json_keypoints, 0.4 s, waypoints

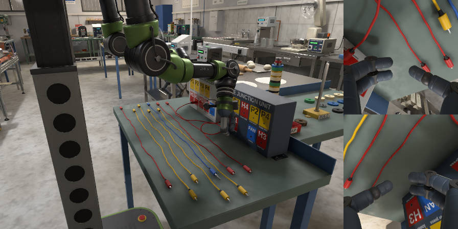R 441 -190 876, 18 -5 -98, 72 69 10, 24, tips 0 -21 130, 12 20 130, -12 20 131. L 438 331 876, 17 5 -99, -72 69 -9, 24, tips 0 21 130, 12 -20 131, -12 -20 131. Base. Camera -60 -850 1280, 35 86 -37, 92 -38 -1
{"right": {"points": [419.2, -183.6, 993.9, 425.0, -205.0, 873.9, 456.6, -174.9, 878.1], "thumb": [0.0, -20.9, 129.6], "index": [11.5, 19.8, 130.5], "middle": [-11.5, 20.2, 130.5]}, "left": {"points": [418.1, 324.9, 993.8, 422.1, 345.8, 873.7, 453.7, 315.3, 877.5], "thumb": [0.0, 21.2, 129.8], "index": [11.5, -20.3, 130.9], "middle": [-11.5, -19.6, 130.9]}, "base": [0.0, 0.0, 0.000]}

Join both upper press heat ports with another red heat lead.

{"right": {"points": [417.7, -266.8, 965.4, 408.9, -290.5, 846.0, 451.2, -278.7, 848.7], "thumb": [0.0, -21.0, 129.1], "index": [11.5, 20.3, 130.9], "middle": [-11.5, 20.8, 131.0]}, "left": {"points": [414.0, 360.9, 965.2, 404.9, 383.7, 845.7, 447.1, 371.8, 848.4], "thumb": [0.0, 21.1, 129.9], "index": [11.5, -20.7, 130.5], "middle": [-11.5, -19.8, 131.1]}, "base": [-0.1, 0.0, 0.000]}
